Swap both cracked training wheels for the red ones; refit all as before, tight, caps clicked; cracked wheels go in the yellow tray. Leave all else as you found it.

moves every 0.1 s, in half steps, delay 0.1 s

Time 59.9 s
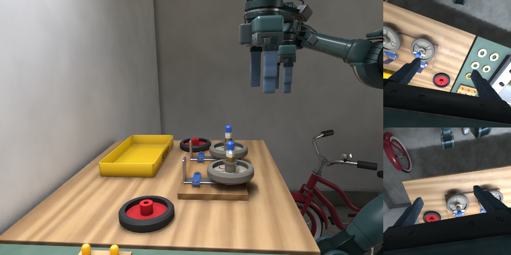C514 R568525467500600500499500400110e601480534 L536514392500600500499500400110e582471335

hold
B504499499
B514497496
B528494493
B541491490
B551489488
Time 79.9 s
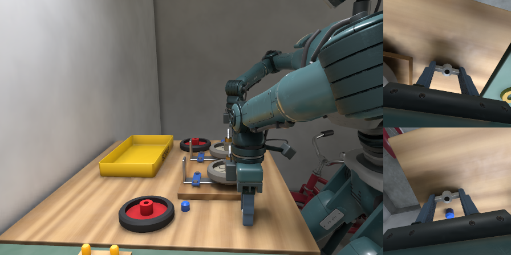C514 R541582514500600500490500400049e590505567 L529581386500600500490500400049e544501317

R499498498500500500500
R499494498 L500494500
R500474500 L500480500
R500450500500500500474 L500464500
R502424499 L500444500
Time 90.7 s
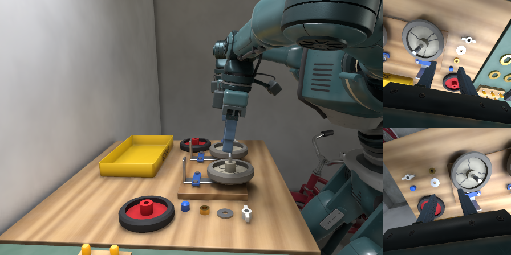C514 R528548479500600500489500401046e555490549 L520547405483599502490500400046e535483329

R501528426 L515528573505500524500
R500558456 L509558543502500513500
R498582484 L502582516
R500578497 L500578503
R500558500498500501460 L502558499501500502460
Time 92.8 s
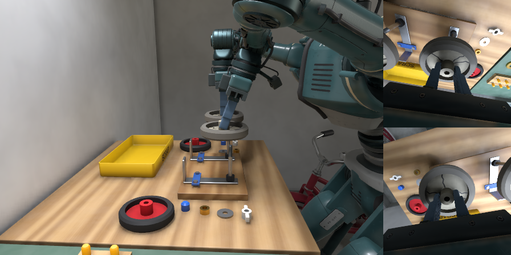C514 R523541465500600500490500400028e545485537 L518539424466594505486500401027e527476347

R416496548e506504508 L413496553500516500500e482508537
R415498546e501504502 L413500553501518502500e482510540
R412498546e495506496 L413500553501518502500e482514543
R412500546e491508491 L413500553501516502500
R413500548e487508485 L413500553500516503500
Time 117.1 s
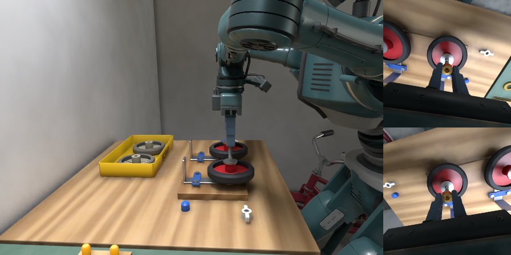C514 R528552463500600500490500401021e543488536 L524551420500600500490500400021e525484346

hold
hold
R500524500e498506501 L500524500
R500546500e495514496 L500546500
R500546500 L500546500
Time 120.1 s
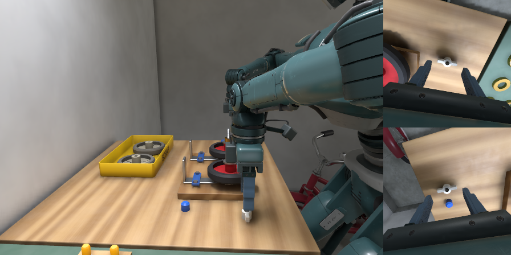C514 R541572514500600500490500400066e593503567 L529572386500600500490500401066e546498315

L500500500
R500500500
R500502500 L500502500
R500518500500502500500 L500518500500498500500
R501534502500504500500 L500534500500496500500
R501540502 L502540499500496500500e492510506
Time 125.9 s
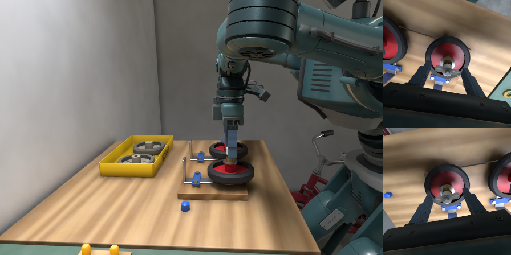C514 R528558462500600500497500400066e542491535 L524556420500600500497500400066e524486347

R529502509 L470502492
R523502518e514494517 L477504482
R505500524 L497502475
R467500519500498500500 L534500483500498500500e510492483
R435500512500494500500 L563500489500494500500e507490490
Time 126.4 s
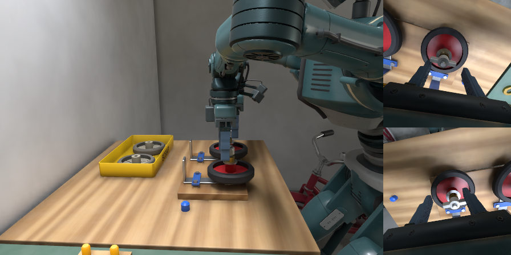C514 R533558466500600500497500400066e545490539 L520557417500600500497500400066e525487343

R439500524500494500500 L561500478499494498500e512492482
R462500537500494500500 L539500465500494500500
R492500543501494502500 L510500456500492500500
R516500543501494502500 L486500456499492498500
R547500528500492500500 L455502471499492498500
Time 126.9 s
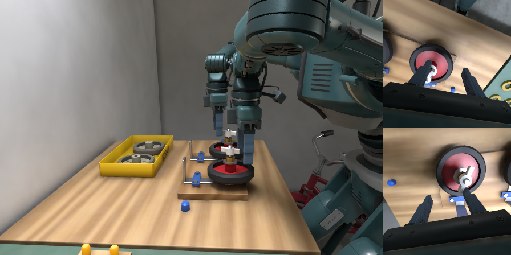C514 R521558473500600500503500400066e548492543 L531557410499600500504500400066e530486336

R567502511500492500500 L433502489500492500500
R558502488500492500500 L441500513498492501500
R535500467500492500500 L463500534498494501500
R507500455502492499500e463488462 L491500546501494502500e476490545
R483500453502492499500 L516500546501492502500
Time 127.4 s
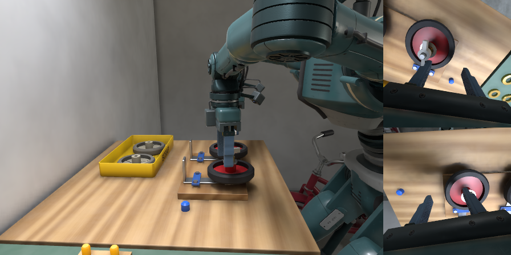C514 R534558474499600500510500400066e552492547 L519557409500600499510499401065e529487337

R451500463499494498500 L547500535501492502500
R430500481497494500500 L570500519500492500500
R434500508498494501500 L567500494502494499500
R456500532501494502500 L545502470502494499500
R484500543501492502500 L517502458500492500500
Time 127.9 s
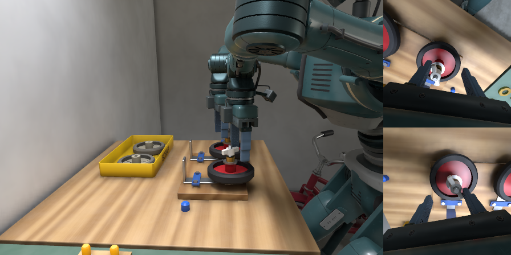C514 R522558468501600500517500401066e545492539 L531557415499600500517500402066e526485342

R508502546500492500500 L492502454499492498500
R541502537500494500500 L460500462499494498500e523502464
R562502522501494502500 L436500477500494500500e513500483
R559500497501492502500 L438500503498492501500
R542500472500492500500 L457500526498492501500
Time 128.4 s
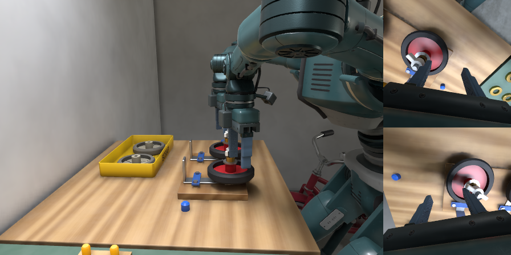C514 R527558477499600500523500403066e553493547 L526557406500600500524500403066e532486333

R514502458499492498500e471492469 L484500543500492500500
R492502451500492497500e461490459 L508500549501492502500
R458500459500494500500 L540500542501492502500
R433500472500494500500 L567500528500492500500
R433500496498492501500 L567500504502494499500
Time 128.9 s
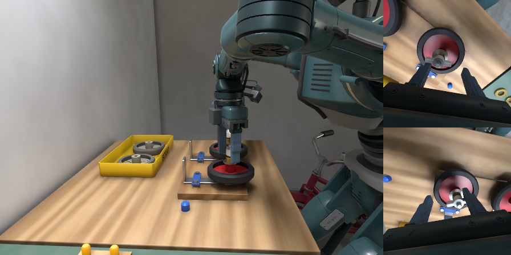C514 R529559468500600500530500405066e546491540 L524557415500600500531500405066e526485343

R452500522498492501500 L549502479502494499500
R478500541500494500500 L525502462500492500500
R501500546500494500500 L502502454499492498500
R534500544501494502500 L466500456499494498500e528500453
R559500531501494502500 L441500466500494500500
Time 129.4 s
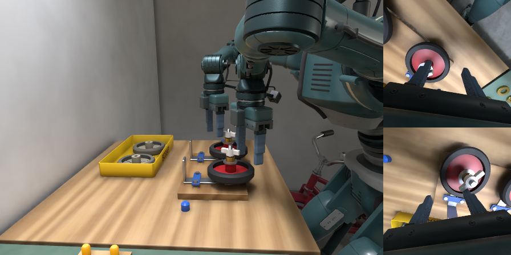C514 R519559473500600499537499407066e547493542 L534558410500600500538500407066e529485337

R559502507502492499500 L440500492498492501500
R545502480502492499500e495492496 L454500518500492500500
R521500460500492500500e475492476 L476500539500492500500
R504500455499492498500e467494465 L494500546501492502500
R499500468 L502500533
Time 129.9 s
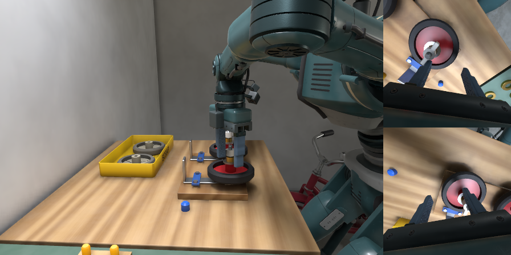C514 R531559473499600500542501409066e550492545 L522558410501600500544499410065e529486338

hold
R500500497
hold
hold
hold
R466500483500496500500 L533500518500498500500
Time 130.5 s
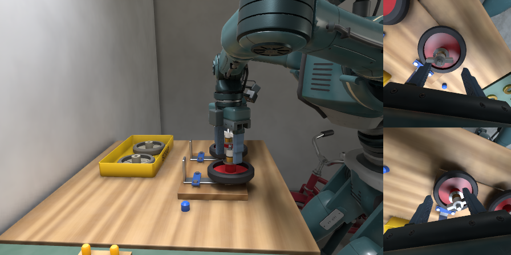C514 R531559469500600500544500410066e547492541 L522558414500600500546500411066e527485341

R436500470500494500500 L564500530500494500500
R433500489501494502500 L568502512499494498500
R449500515501494502500 L552500487500494500500
R471500535498494501500 L530500466500492500500
R494500546498494501500 L507500455500492500500
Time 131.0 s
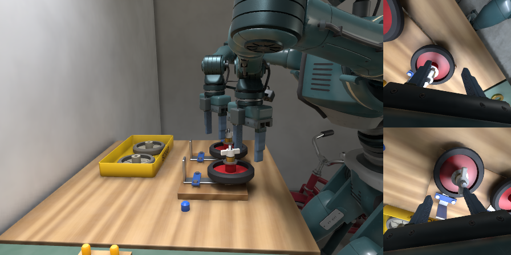C514 R517559468500600500549500413067e543493537 L536558415499600500551500414066e526484344

R527502547501494502500 L473502453499494498500
R554502540503492500500 L445502458499494498500e526506454
R559502517502492499500 L440502482500492500500e511500485
R548500488500492500500 L452500512500492500500
R522500462500492500500e477490475 L475500538498492501500
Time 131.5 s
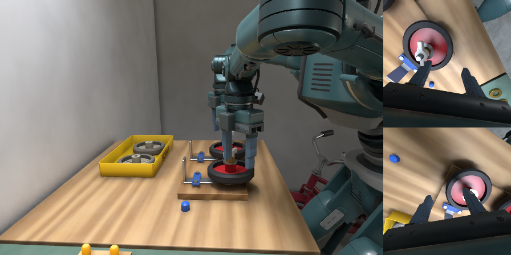C514 R527559476499600500555500416066e551494546 L526558407500600500556500417066e531485334

R507502448500492497500 L490500551500492503500
R506502454 L492500547
R510500466 L490500534
R500498473498500501500 L500498527
R488498477498500501460 L512498523500500500460
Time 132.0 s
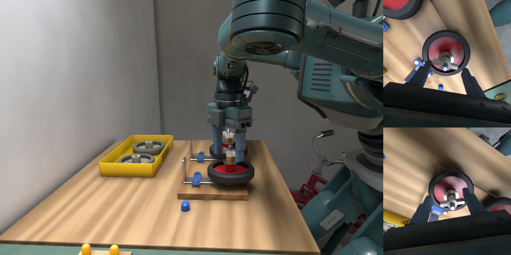C514 R530559465500600500558500419066e545492539 L523558418500600500560500420066e525485345

R489500485500500500460 L511500515500500500460
R496500495500500500460 L504502505500500500460
R499500498500500500460 L500502500502500499460
R498500501500500500490 L500500500502500499490
R498500501500500500490 L500500500500500500490
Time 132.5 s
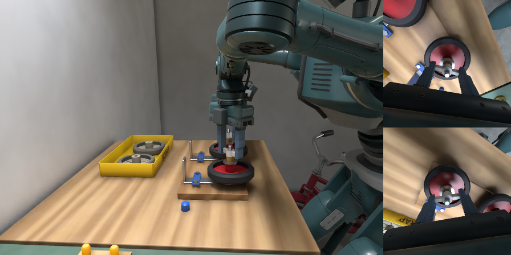C514 R529559462500600500558500419049e542492536 L524558420500600500560500420049e524485348

R498500501500506500490 L500500500500504500490
R498500501500528500500 L500502500500528500500
R498500501500554500500 L500502500500554500500
R498500501500566500500 L500500500500566500500e500502500
R498500501500568500500 L500500500500568500500
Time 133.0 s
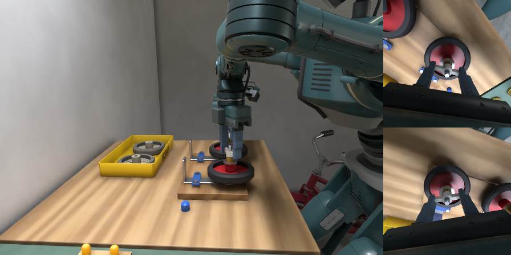C514 R529559462500600500535500406049e542492536 L524558420500600500536500407049e524486348

R498500501500564503500e502492499 L500500500500562500500
R498500501500558503500 L500500500500556500500
R498500501500548500500 L500500500500546500500
R498500501500536500500 L500500500500536500500
R500500500500524500500 L501500502500524500500
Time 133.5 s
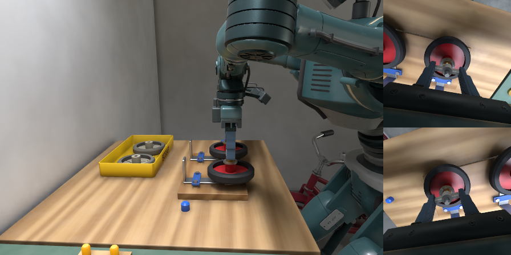C514 R528559462500600500487500401050e542491535 L524558420500600500488500401049e524487347

hold
hold
R500500500500504500517 L501500502500506500517
R500498500 L501498502
hold
